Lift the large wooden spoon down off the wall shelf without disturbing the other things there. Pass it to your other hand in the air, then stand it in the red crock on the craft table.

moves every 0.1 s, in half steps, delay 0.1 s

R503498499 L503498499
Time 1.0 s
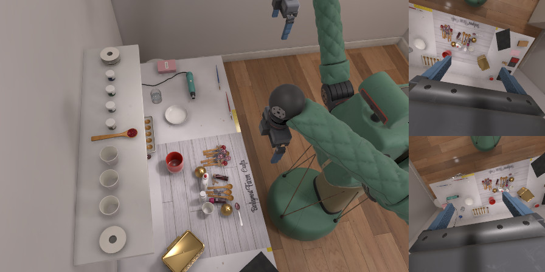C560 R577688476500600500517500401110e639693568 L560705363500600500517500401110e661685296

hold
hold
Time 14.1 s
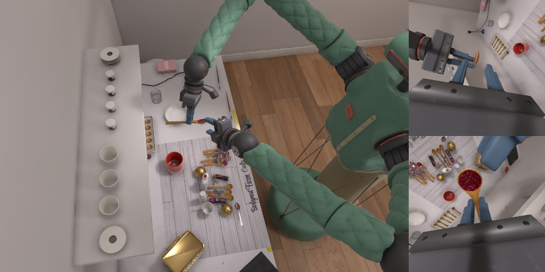C560 R496749410489588453479452415012e570684543 L512741403447552567518584448040e626675276

L481520534
L485514527e456516528
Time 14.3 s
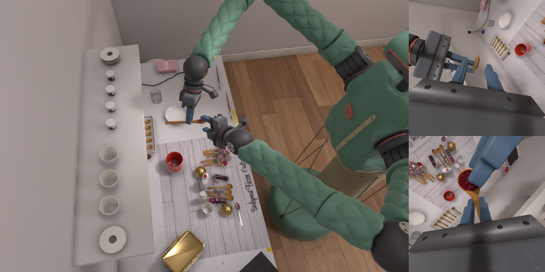C560 R496749410489588453479452415012e570684543 L509744408446552566517584448040e622672282

L490514520e460522521
L496506511e468526509
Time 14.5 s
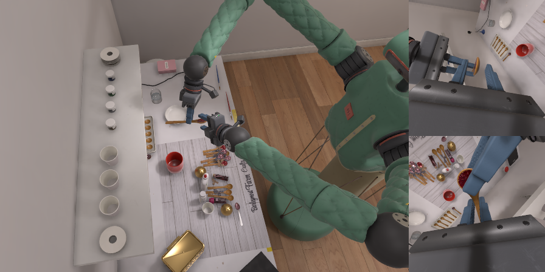C560 R496749410489588453479452415012e570684543 L507746410446552566517584448040e619671286

L501500504e476530497
Le480532492
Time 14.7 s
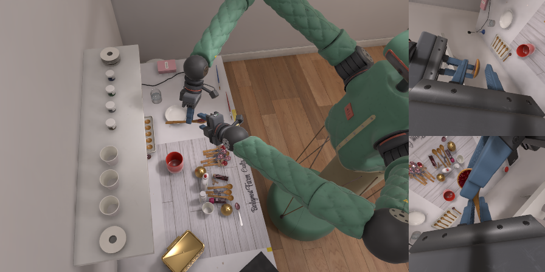C560 R496748410489588453479452415012e570684543 L507747411446552566517584448040e617670288

L504498499500500500460e480534492
Le480534490
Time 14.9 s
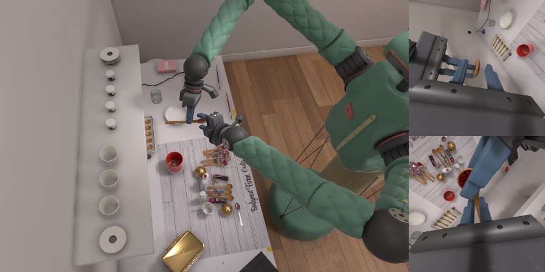C560 R496749410489588453479452415012e570684543 L507747411446552566517584448040e617670288

L506498502
hold
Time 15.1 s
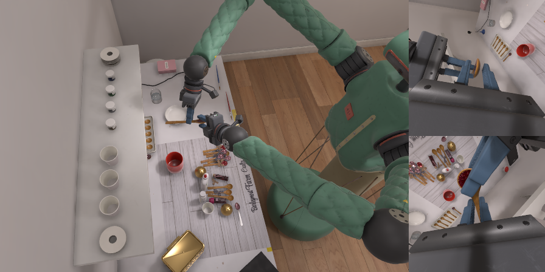C560 R496748410489588453479452415012e570684543 L507747411446552566517584448016e617670288

hold
hold
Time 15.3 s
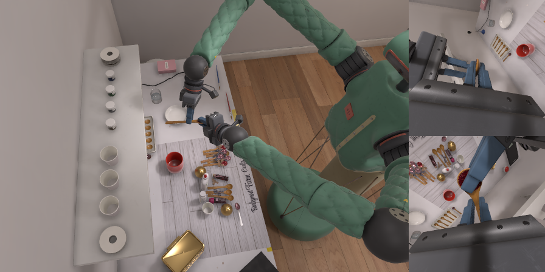C560 R496748410489588454479452415013e570684543 L507747411446552566517584448007e617669289

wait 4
L508496500
hold
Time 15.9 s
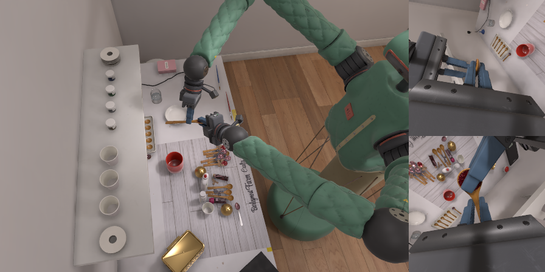C560 R496749410489588453479452415013e570684543 L507747411446552566517584448007e617670289

hold
hold
R502498501499500502518 L506496502
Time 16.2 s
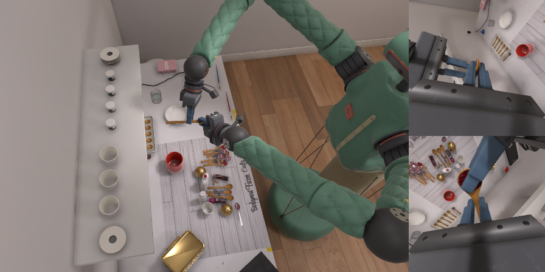C560 R497748410489588453479452415013e570684543 L507747411446552566517584448007e617669289

hold
hold
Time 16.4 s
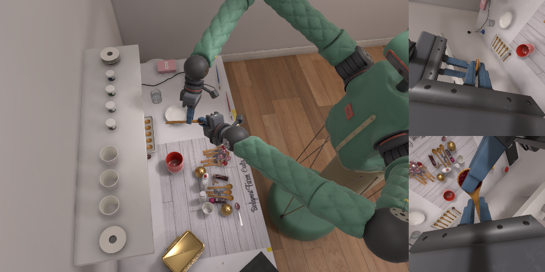C560 R496748410489588453479452415013e570684543 L507747411446552566517584448007e617669289

hold
hold
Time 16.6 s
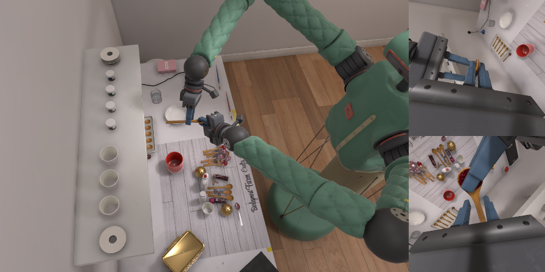C560 R496749410489588453479452415031e570684543 L507747411446552566517584448007e618669289

hold
R503490503 L503506497501500498500
R505474512 L499530489499500496500
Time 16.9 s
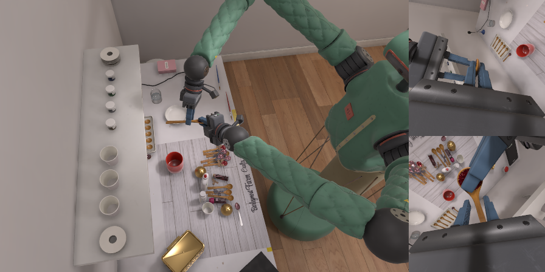C560 R496749410489588453479452415031e570684543 L507747411446552566517584448007e618669288

R508456521 L495550490501498490500e460574479
R509438530 L492564500503496478500e447590483
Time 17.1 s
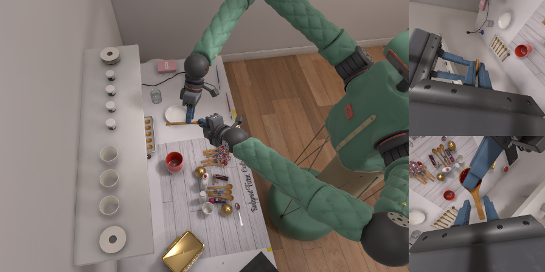C560 R497746411489588453479452415031e571684544 L507750410447553566519583448007e616673287

R510430535 L489566509504494468500e439600487
R511426537 L487570515503494463500e434600498
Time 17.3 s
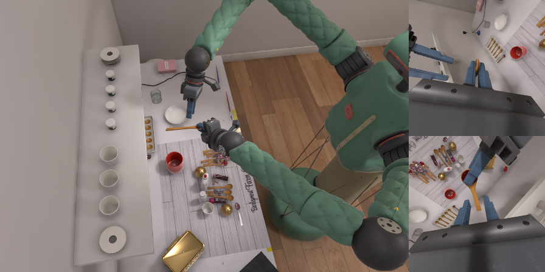C560 R497741415489588453479452415031e573682547 L505757410451557566526582449007e612679285

R511438533 L487568515503494463500e437594508
R509452524 L489566515505494464500e441586515
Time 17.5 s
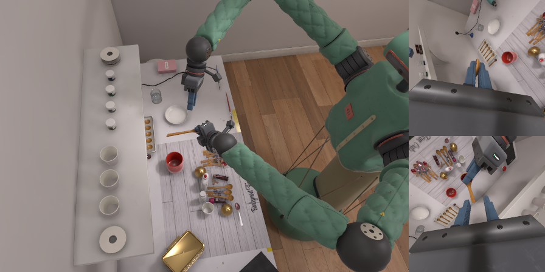C560 R498733419489588453479452415031e576680550 L504765411458563565539578450007e607688285

R508468515 L489566515505494464500
R505482506 L488564513502494465500
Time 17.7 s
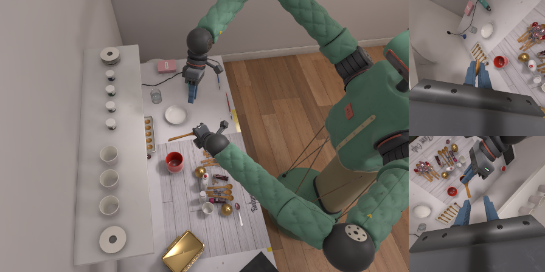C560 R499727422489588453479452415031e578679552 L502773413466567566551572453007e602695286

L488566511502494465500
L488568513503494463500
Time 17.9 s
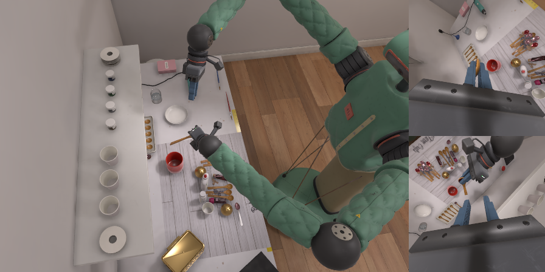C560 R499726423489588453479452415031e579679553 L500780414474571565561565454007e597701289

L488564513505494464500e449574536
L490562513504494466500
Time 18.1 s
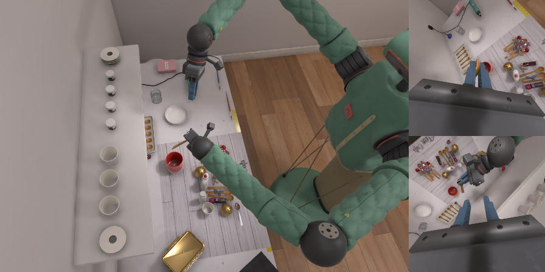C560 R499726423489588453479452415031e579679553 L499788416483573566571556456007e592709292

L490562512502494465500
L490562512502494465500
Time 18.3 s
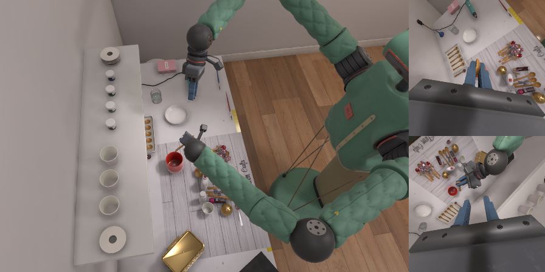C560 R499726422489588453479452415031e579678553 L497796418492574567579546459007e588715295

R504496499 L488562511502494465500
L488560511504494466500
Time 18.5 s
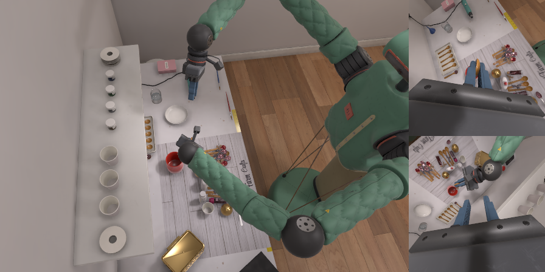C560 R499726423489588453479452415031e579678553 L496803419500574567585535461007e584721299

L490554512504494468500e462566553
L493540508501494475500e471552545
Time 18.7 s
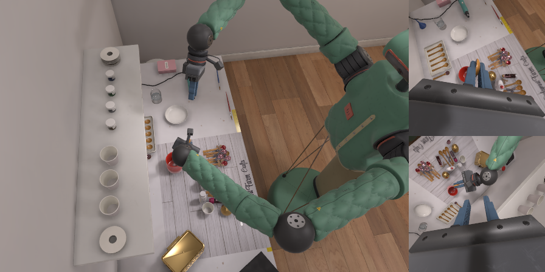C560 R499726423489588453479452415031e579679553 L494810421509573568590523463007e580729303

L496524505500496485500e479546533
Le484530524
